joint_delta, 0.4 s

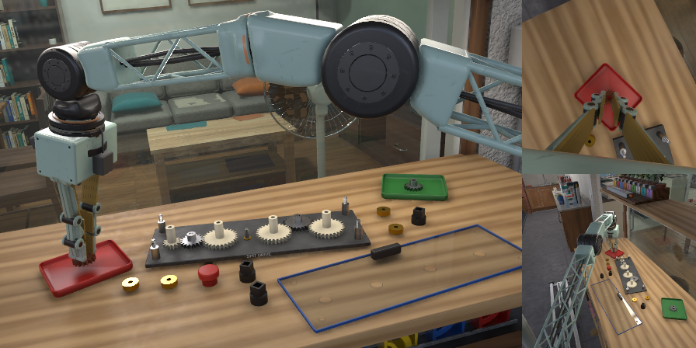R joints -57 66 29 0 73 1, 660 964 56, 11 17 -98, 82 -57 0, 16. Torso joints 13. Base. Camera -226 816 495, 91 -22 -36, -26 -96 -7

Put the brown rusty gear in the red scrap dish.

R499496528497472502517 B500500500
